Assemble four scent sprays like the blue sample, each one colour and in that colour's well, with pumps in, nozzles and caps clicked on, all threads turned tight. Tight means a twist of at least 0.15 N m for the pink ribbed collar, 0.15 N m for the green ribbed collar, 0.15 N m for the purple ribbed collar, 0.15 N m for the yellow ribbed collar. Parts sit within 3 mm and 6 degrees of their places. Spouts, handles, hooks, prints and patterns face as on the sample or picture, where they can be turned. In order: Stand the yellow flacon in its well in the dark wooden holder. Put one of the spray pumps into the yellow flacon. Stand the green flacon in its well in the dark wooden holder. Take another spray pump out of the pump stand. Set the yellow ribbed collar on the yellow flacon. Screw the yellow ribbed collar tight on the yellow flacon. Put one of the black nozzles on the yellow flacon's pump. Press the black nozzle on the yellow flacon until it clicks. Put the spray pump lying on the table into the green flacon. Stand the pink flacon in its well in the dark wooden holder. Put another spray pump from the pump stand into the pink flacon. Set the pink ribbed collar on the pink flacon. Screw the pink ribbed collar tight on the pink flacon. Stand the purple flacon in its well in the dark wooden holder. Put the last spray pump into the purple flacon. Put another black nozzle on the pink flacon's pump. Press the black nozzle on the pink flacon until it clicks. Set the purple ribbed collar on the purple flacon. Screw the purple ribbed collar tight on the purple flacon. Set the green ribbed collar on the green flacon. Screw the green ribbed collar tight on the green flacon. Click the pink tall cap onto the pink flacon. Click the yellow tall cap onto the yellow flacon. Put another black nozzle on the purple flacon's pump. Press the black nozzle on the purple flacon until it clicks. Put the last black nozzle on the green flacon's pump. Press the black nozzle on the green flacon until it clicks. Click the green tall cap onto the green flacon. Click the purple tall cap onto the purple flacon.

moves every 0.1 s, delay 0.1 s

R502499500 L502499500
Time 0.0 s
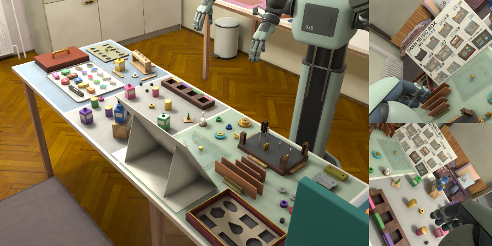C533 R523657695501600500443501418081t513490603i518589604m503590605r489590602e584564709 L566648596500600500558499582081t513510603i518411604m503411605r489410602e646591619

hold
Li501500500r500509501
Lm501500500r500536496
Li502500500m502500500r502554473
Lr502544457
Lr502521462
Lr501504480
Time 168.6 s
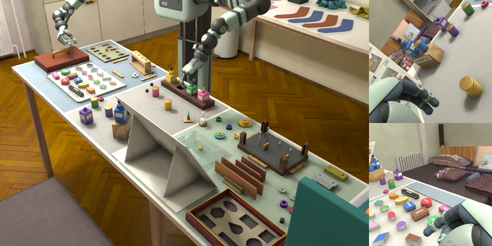C533 R349703756574558467458502409014t512521604i513558606m505537562r491534555e375636823 L500700634496600498577504563035t513485605i520437605m505437605r492466555e581628683

L451502483e447489472
L450502486500501500500e447495477
L450503489500501500500e447497482
L449503493500501500500e446500486
L449502498500501499500e449502491
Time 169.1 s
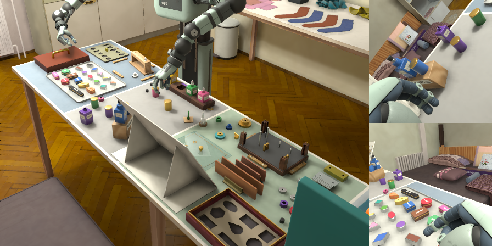C533 R349703756574558467458502409014t512521604i513558606m505537562r491534555e375636823 L472702626497600499579503562036t513485605i520436605m505436605r492466555e552621669

L449502503
L449503508500501500500
L451503513
L452502518499501500500
L454503522500501499500
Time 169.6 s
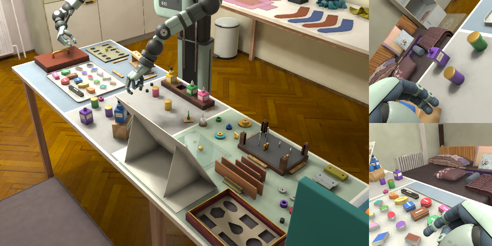C533 R349704756574558467458502409014t512521604i513558606m505537562r491534555e375636823 L443704630498600500580502560036t513485605i520436605m505436605r492466555e525623667

L455504524500501499500e456511510
L457507526500501500500
L460512528500501500500
L463517529
L465521528500501500500
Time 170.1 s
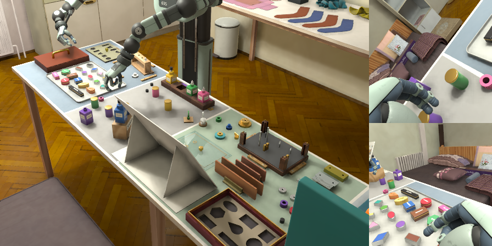C533 R349704756574558467458502409014t512521604i513558606m505537562r491534555e375636823 L418709645500600500581500559036t513485605i520436605m505436605r492466555e502628673

L470521525
L476519521
L485514514
L492509508
L498504504
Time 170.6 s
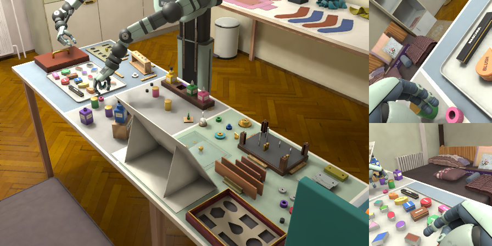C533 R348704756575558467458502409014t512521604i513558606m505537562r491534555e375636823 L404719656500600500581500558036t513485605i520436605m505436605r492466555e486637682

hold
hold
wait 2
L502498500
hold
hold
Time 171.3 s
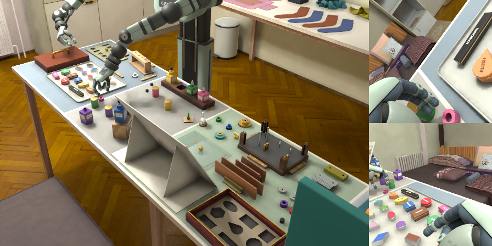C533 R349704756575558467458502409014t512521604i513558606m505537562r491534555e375636823 L404720656500600500581500558036t513485605i520436605m505436605r492466555e485638683

hold
L499502499500501500500
L497507498
L496513498
L497516497t500498500i500502500m500502500
L499514498499500500500t500495500i500505500m500505500
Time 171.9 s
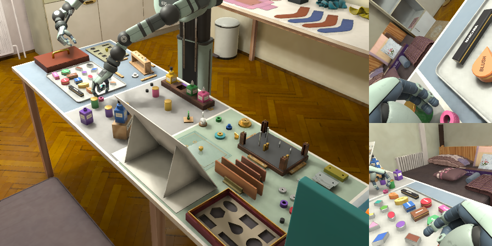C533 R349704756575558467458502409014t512521604i513558606m505537562r491534555e375636823 L402723655500600500582500558036t513485605i520436605m505436605r492466555e483642686

L500510500t500495500i500505500
Lt500495500i500505500m500505500
Lt500496500i500505500m500505500
L502499500t500496500i500505500m500505500
Lt500496500i500505500m500505500
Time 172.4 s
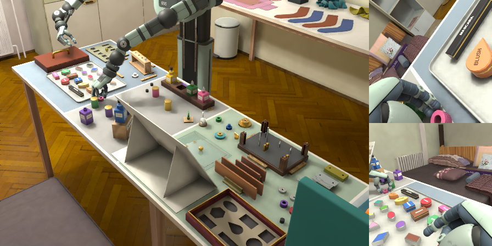C533 R349704756575558467458502409014t512521604i513558606m505537562r491534555e375636823 L401728654500600500582500558024t513479605i520443605m505443605r492466555e480646689

Lt500496500i500505500m500505500
Lt500497499i500502499m500501499
Lt501490497i499504498m500503498r500500499
Lt501484495i499506498m500506497r500500497
Lt501483495i499508498m500507497
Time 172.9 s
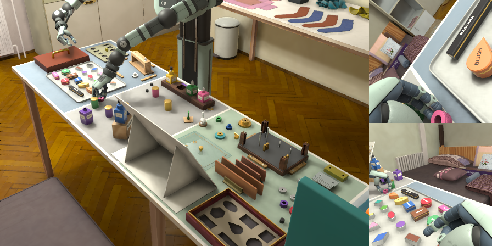C533 R349704756575558467458502409014t512521604i513558606m505537562r491534555e375636823 L401728654500600500582500558018t513477605i520446605m505446605r492466555e480646689

Lm500508497
L503496501i499509497r500500498
L503490501r500500498
L506481500500498500500r500500498
L512472499500496500500
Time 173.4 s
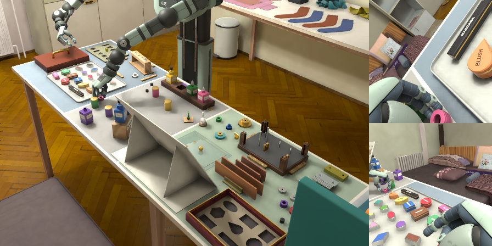C533 R349704756575558467458502409014t512521604i513558606m505537562r491534555e375636823 L401727654500600500582500558016t513476604i521447605m505447605r492466551e481645688

L520466499500493500500t502484495r500500498e520473480
L529463499500489500500
L538466498501486500500
L543472497501483500500r500499498
L546480497500482500500
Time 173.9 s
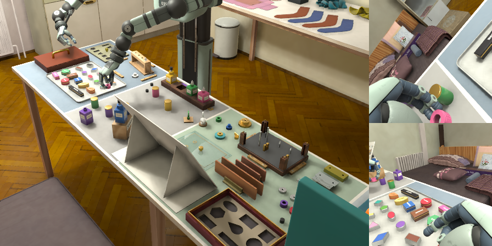C533 R349703756575558467458502409014t512521604i513558606m505537562r491534555e375636823 L413709653500600500571500570016t513476604i521447605m505447605r492466549e493629677

L547487497500482500500
L547492497500482500500
L547495497501481499500r500499500
L547497497501481499500e520499493
L547496496500481500500e520497494
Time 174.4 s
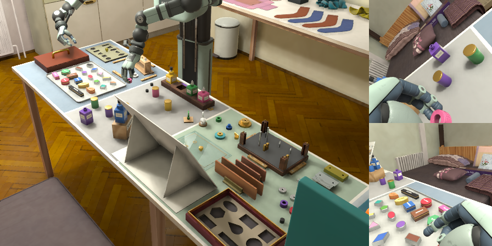C533 R349703756575558467458502409014t512521604i513558606m505537562r491534555e375636823 L439703651500600500542500591016t513476604i521447605m505447605r492465547e508622671

L547497496500482500500e515487498
L547496497500482500500e511477502
L547496497500481500500e507474505
L547497497500481500500e507474506
L547497496501481500500e507475507
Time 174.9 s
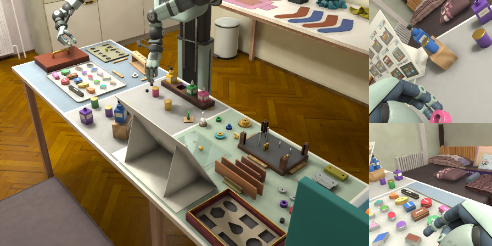C533 R349703756575558467458502409014t512521604i513558606m505537562r491534555e375636823 L464701649500600500508500600016t513476604i521447605m505447605r492464547e517613670

L548496496501481500500e507477508
L548496496500481499500e511484505
L547496497500482499500e512487504
L547497497500482500500e515488503
L547497496500481500500e514488504
